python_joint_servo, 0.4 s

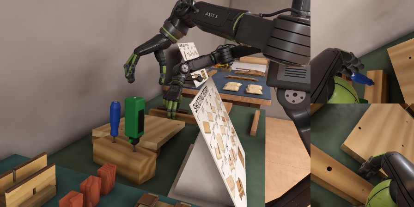R joints 68 32 -90 85 98 -48 -48, 466 -50 24, 1 -1 -100, 1 100 -1, 57, tips 15 11 124, 24 83 126, 6 82 125, -10 40 64, -22 39 58. L joints 78 86 -66 120 68 -74 47, 440 395 261, 0 -1 -100, -98 -20 0, 73, tips 15 -3 124, 21 -91 126, 4 -91 125, -12 -91 122, -28 -93 108. Torso joints 445. Base. Camera 142 1153 408, 32 -91 -26, -94 -35 7
right.servo_j([1.181, 0.567, -1.577, 1.482, 1.717, -0.840, -0.834])
right.gripper.move(0.057)
right.move_thumb(0.015, 0.011, 0.124)
right.move_index(0.024, 0.083, 0.126)
right.move_middle(0.006, 0.082, 0.125)
right.move_ring(-0.010, 0.040, 0.064)
right.move_little(-0.022, 0.039, 0.058)
left.servo_j([1.357, 1.498, -1.157, 2.090, 1.195, -1.293, 0.828])
left.gripper.move(0.073)
left.move_thumb(0.015, -0.003, 0.124)
left.move_index(0.021, -0.091, 0.126)
left.move_middle(0.004, -0.091, 0.125)
left.move_ring(-0.012, -0.091, 0.122)
left.move_little(-0.028, -0.093, 0.108)
torso.move(0.445)
base.move(0.000, 0.000, 0.000)

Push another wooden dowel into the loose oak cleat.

right.servo_j([1.226, 0.587, -1.557, 1.533, 1.719, -0.883, -0.786])
right.move_middle(0.006, 0.083, 0.125)
right.move_ring(-0.010, 0.040, 0.066)
right.move_little(-0.022, 0.039, 0.059)
